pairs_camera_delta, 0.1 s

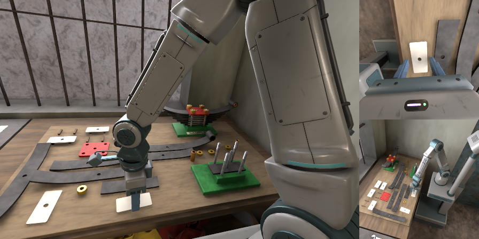R -129 221 488, -10 89 44, -33 -45 83, 55. Base. Camera 462, 11 -89 -44

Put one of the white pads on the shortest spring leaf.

position x=-2 y=+4 z=+2 | base forward=+0 left=+0 turn_left=+0.0
